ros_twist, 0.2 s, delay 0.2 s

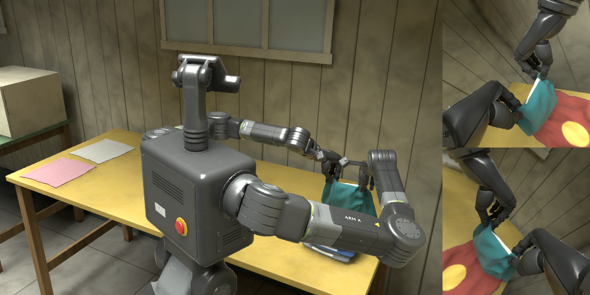R 595 -110 220, 17 15 -97, 73 64 23, 0, tips 19 38 124, 22 54 127, 7 52 127, -13 47 121, -28 49 109. L 569 -8 220, 21 -7 -97, -93 29 -22, 1, tips 14 -37 124, 21 -53 126, 3 -54 127, -13 -49 123, -27 -49 109. Base. Camera -546 -790 905, 57 72 -39, 78 -62 -2

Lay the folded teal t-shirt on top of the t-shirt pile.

right_twist: {linear: {x: -0.002, y: 0.000, z: -0.002}, angular: {x: 0.00, y: 0.00, z: 0.00}}
right_gripper: {position: 0.000}
right_thumb: {thumb_x: 0.000, thumb_y: 0.000, thumb_z: 0.000}
right_index: {index_x: 0.000, index_y: 0.000, index_z: 0.000}
right_middle: {middle_x: 0.000, middle_y: 0.000, middle_z: 0.000}
right_ring: {ring_x: 0.000, ring_y: 0.000, ring_z: 0.000}
right_little: {little_x: 0.000, little_y: 0.000, little_z: 0.000}
left_twist: {linear: {x: -0.004, y: -0.001, z: 0.000}, angular: {x: 0.00, y: 0.00, z: 0.00}}
left_gripper: {position: 0.000}
left_thumb: {thumb_x: 0.000, thumb_y: 0.000, thumb_z: 0.000}
left_index: {index_x: 0.000, index_y: 0.000, index_z: 0.000}
left_middle: {middle_x: 0.000, middle_y: 0.000, middle_z: 0.000}
left_ring: {ring_x: 0.000, ring_y: 0.000, ring_z: 0.000}
left_little: {little_x: 0.000, little_y: 0.000, little_z: 0.000}
cmd_vel: {linear: {x: 0.000, y: 0.000}, angular: {z: 0.00}}
